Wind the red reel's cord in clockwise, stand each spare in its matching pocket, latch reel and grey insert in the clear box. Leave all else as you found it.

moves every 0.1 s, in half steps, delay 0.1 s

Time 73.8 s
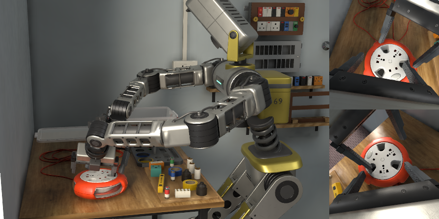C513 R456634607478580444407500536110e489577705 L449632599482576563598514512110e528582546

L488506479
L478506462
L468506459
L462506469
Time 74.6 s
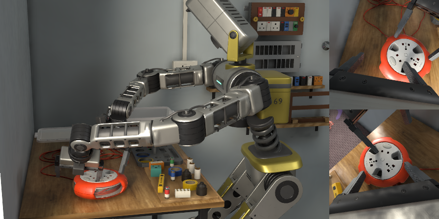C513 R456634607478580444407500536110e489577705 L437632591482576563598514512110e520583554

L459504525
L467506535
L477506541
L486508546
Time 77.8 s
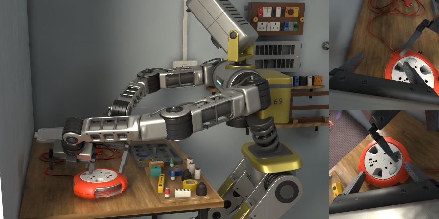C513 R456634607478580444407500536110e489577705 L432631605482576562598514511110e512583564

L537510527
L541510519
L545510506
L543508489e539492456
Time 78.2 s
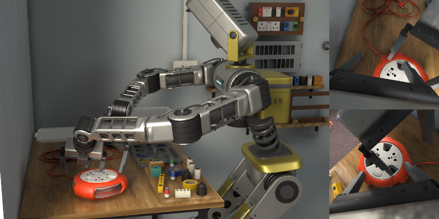C513 R456634607478580444407500536110e489577705 L440632610482576562598514511109e517583556

L539508475
L532506464
L520506456
L509506452
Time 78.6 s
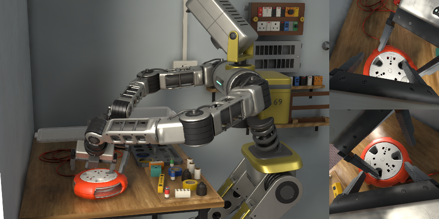C513 R456634607478580444407500536110e488578705 L447632605482576563598514512110e525582548

L496506452
L483506453
L472506458
L463506466
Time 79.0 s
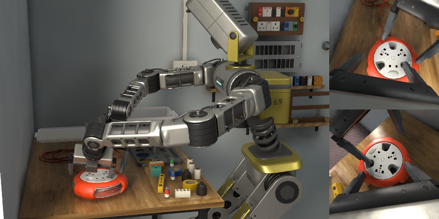C513 R456634607478580444407500536110e488578705 L447632595482576563598514512110e527582546

L455506474
L450506486
L449504499
L450504512
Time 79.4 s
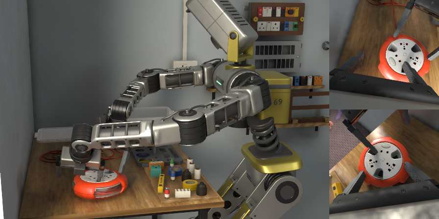C513 R456634607478580444407500536110e489578705 L438632591482576563598514512110e520583553

L455504523
L464506532
L474506540
L484506547
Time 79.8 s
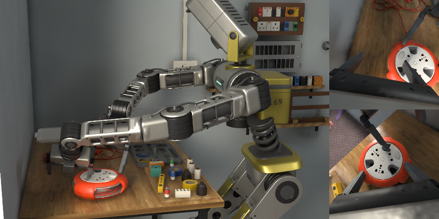C513 R456634607478580444407500536110e488578705 L431631596482576563598514511110e512582563

L497508547
L509508544
L517508538
L526508534
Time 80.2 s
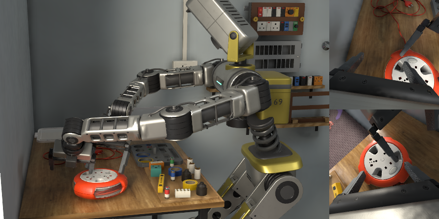C513 R456634607478580444407500536110e489578705 L432631605482576562598514511110e512582564

L536510525
L542510516
L544510504
L545510493
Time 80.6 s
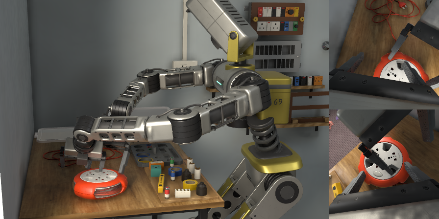C513 R456634607478580444407500536110e488578705 L440631609482576562598514511109e517583556

L540506477
L532506470
L518506476
hold
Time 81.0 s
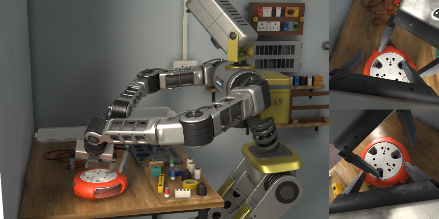C513 R456634607478580444407500536110e488578705 L447631605481576563598515512109e525582548

hold
hold
L502508479e508494494
L503508459e510490489
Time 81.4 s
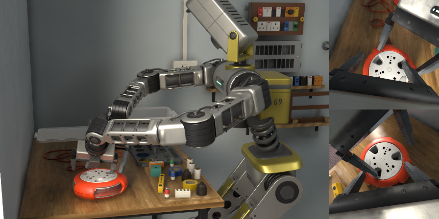C513 R456634607478580444407500536110e489578705 L448631605481576563598514512109e526582548

L496508447e509494491
L486506449e502502499
L473506455
L463506462
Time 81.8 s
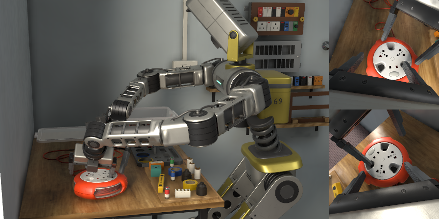C513 R456634607478580444407500536110e489577705 L448632596482576563598514512110e527581546

L454506471
L450506481
L448506497
L450504510
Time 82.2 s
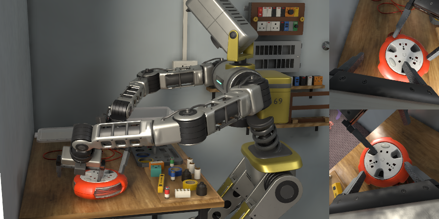C513 R456634607478580444407500536110e489577705 L439632591482576563598513512110e521582552

L455504523
L462504533
L473506541
L481508546
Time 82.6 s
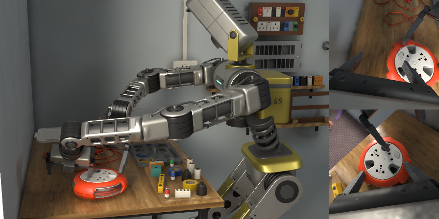C513 R456634607478580444407500536110e489577705 L431631596482576563598514511110e512582563

L497508547
L508508547
L519510542
L526510534
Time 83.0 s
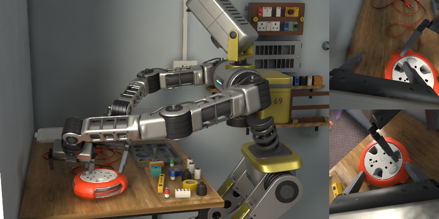C513 R456634607478580444407500536110e489577705 L431631604482576562598514511110e511582564

L535510528
L542510520
L548510509
L550510499
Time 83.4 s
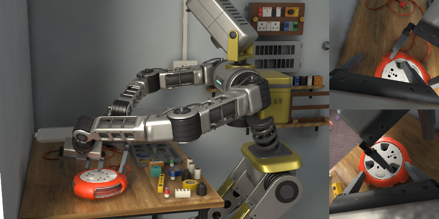C513 R456634607478580444407500536110e488577705 L439631608481576562598515511109e517582556

L549512487
L546514475
L537516461
L518516452
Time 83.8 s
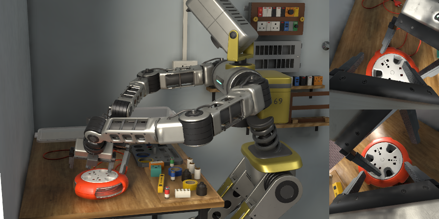C513 R457634607479580444406500535110e489577705 L447631605481575563598515512109e524582549

L502514446
L490514443
L476512447
L465512457
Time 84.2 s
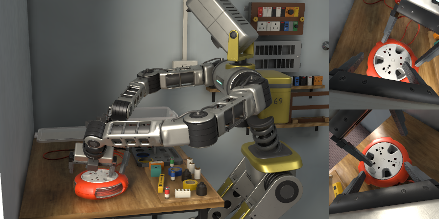C513 R457634607479580444406500535110e489578705 L447631596482575564598513512110e527582547

L452512467
L449506484
L447506495
L450506505
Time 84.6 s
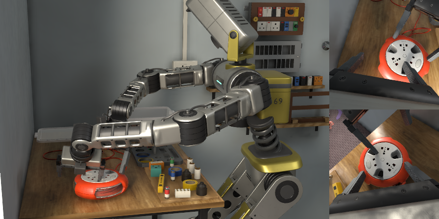C513 R457634607479580444407500536110e489577705 L439632591482575563598513512110e520583553

L454506519
L459506532
L471506542
L480506544
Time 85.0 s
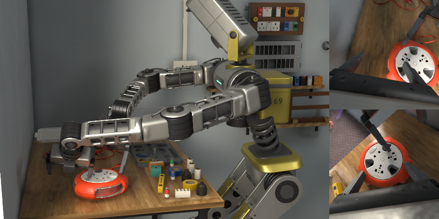C513 R457634607479580444407500536110e489577705 L431631596482576563598514511110e512582563

L495508546
L506508548e511498482
L517510543
L525510537
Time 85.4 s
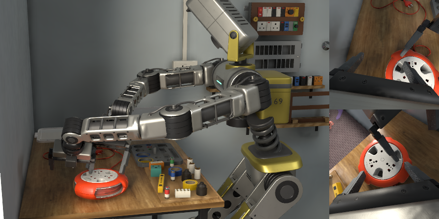C513 R457634607478580444407500536110e489578705 L432631605483576562598514511110e511582564

L535510528
L541510519
L546510505
L545510493
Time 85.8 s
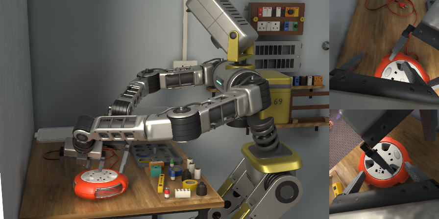C513 R457634607478580444407500536110e489578705 L439631609482576562598514511109e517582556

L541510479
L537510470
L527510459
L516510453
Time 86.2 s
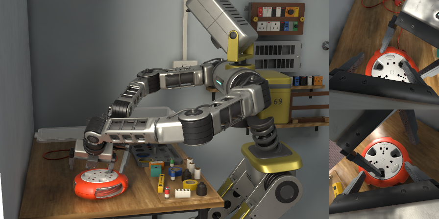C513 R457634607478580444407500535110e489578705 L447631605481576563598515512109e524581549

L504510450
L489510448
L477510449
L464512455
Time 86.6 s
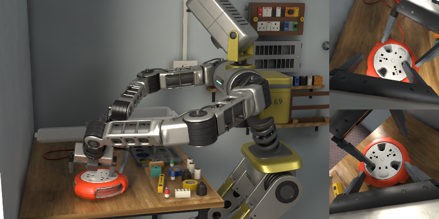C513 R457634607478580444407500536110e489578705 L447631596482575564598514512110e527582546

L456512465
L448512478
L445512494
L444512508
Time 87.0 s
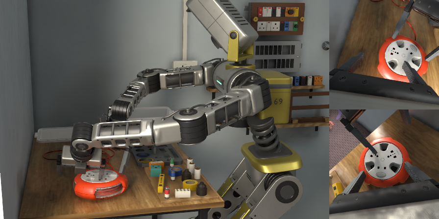C513 R457634607478580444407500536110e489578705 L439631591483575563599512512110e520582552

L449510523
L458510532
L474508521
hold
